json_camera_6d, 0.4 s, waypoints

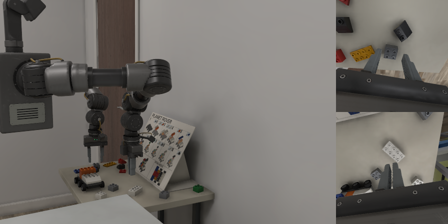R -147 243 1462, -1 99 16, 51 15 -85, 6. L -356 234 1774, -2 99 16, -95 4 -32, 48. Base. Camera 571, 1 -99 -16
{"right": {"position": [-0.147, 0.243, 1.462], "rotation": [0.861, -0.069, 0.505, 0.509, 0.145, -0.848], "gripper": 0.006}, "left": {"position": [-0.356, 0.234, 1.774], "rotation": [0.321, 0.161, -0.933, -0.947, 0.038, -0.319], "gripper": 0.048}, "base": [0.000, 0.000, 0.000]}

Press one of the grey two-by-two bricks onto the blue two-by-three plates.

{"right": {"position": [-0.147, 0.243, 1.462], "rotation": [0.861, -0.069, 0.505, 0.509, 0.145, -0.848], "gripper": 0.008}, "left": {"position": [-0.356, 0.237, 1.783], "rotation": [0.360, 0.159, -0.919, -0.933, 0.045, -0.358], "gripper": 0.048}, "base": [0.000, 0.000, 0.000]}
